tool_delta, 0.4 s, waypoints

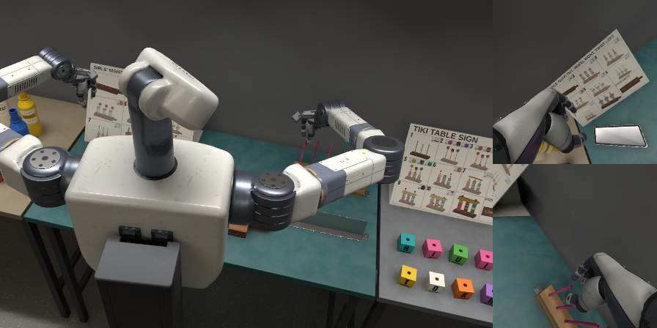R 282 1070 1210, -1 100 0, -22 0 98, 13, tips 15 27 124, 15 67 125, 6 44 74, -10 40 66, -21 39 59. L -438 968 1222, 0 100 0, -24 0 -97, 27, tips 15 -18 124, 15 -76 126, 7 -44 74, -10 -40 66, -21 -39 59. Base. Camera 1281, 5 71 70, 100 -7 0

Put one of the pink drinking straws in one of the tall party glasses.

R501500508500500500495t500505500i500495500m500500500r500500500l500500500 L500500500500500500499t500500500i500499500m500500499r500500500l500500500 B500500500
